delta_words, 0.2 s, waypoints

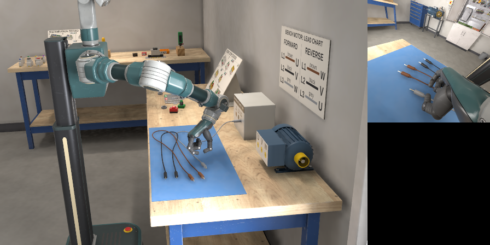R 45 638 1439, 11 94 -32, -94 -1 -34, 8, tips 17 30 106, 18 64 108, 6 44 74, -10 40 66, -21 39 59. Base. Camera 1502, -1 33 94, 100 4 0

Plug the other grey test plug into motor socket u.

R right 5 down 19 near 13 cw 1 close 1t500500500i500500500m500500500r500500500l500500500 B500500500
